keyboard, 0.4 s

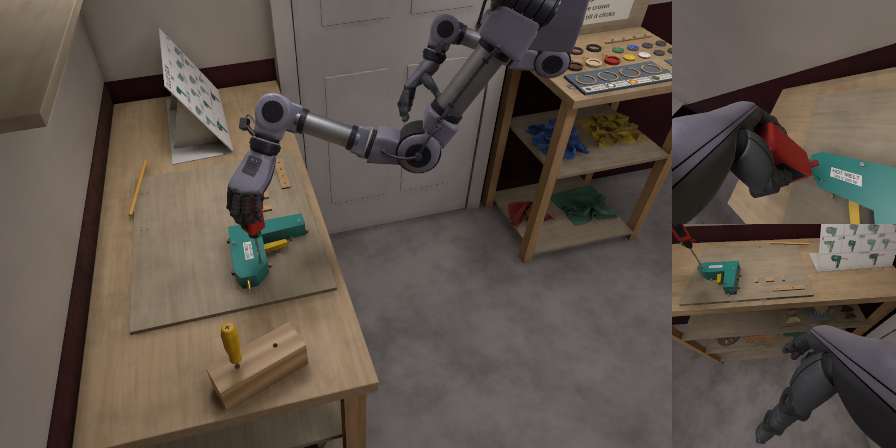R 220 796 1312, 26 82 -51, -91 38 16, 96, tips 15 -12 123, 26 105 124, 5 106 125, -16 106 122, -40 102 103. L -218 767 881, -2 100 0, 53 1 85, 34, tips 5 -25 122, 23 -72 125, 5 -76 125, -13 -67 122, -32 -66 109. Base. Camera 1846, -2 68 73, 100 4 0

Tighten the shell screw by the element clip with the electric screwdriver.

L> d1 r11 q1 x15 thumb 1 1 1 index 0 -1 0 middle 0 1 0
